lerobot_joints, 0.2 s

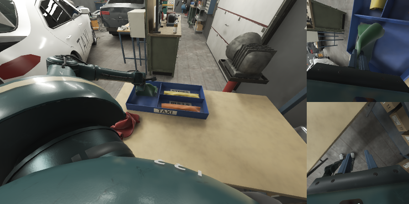R joints 74 65 -100 110 -109 67 45, 413 -304 112, 9 0 -100, 9 -100 1, 40. L joints 55 79 -81 94 28 -47 -6, 500 565 158, 58 44 -69, -56 -40 -73, 8. Torso joints 497. Base. Head 45 45. Camera 87 58 627, 50 50 -71, 71 -71 0
{"right_j1.pos": 74.1, "right_j2.pos": 64.6, "right_j3.pos": -99.9, "right_j4.pos": 109.7, "right_j5.pos": -109.5, "right_j6.pos": 66.6, "right_j7.pos": 44.9, "right_grip.pos": 36, "left_j1.pos": 55.0, "left_j2.pos": 79.3, "left_j3.pos": -81.1, "left_j4.pos": 94.1, "left_j5.pos": 28.3, "left_j6.pos": -47.1, "left_j7.pos": -5.9, "left_grip.pos": 7, "t1.pos": 496.8, "forward.pos": 0.0, "left.pos": 0.0, "turn_left.pos": 0.0, "pan.pos": 45.0, "tilt.pos": 45.0}

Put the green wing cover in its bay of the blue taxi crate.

{"right_j1.pos": 74.1, "right_j2.pos": 64.6, "right_j3.pos": -99.9, "right_j4.pos": 109.7, "right_j5.pos": -109.5, "right_j6.pos": 66.6, "right_j7.pos": 44.9, "right_grip.pos": 36, "left_j1.pos": 53.9, "left_j2.pos": 79.4, "left_j3.pos": -81.4, "left_j4.pos": 94.9, "left_j5.pos": 26.7, "left_j6.pos": -47.1, "left_j7.pos": -3.9, "left_grip.pos": 4, "t1.pos": 496.8, "forward.pos": 0.0, "left.pos": 0.2, "turn_left.pos": 0.0, "pan.pos": 45.0, "tilt.pos": 45.0}
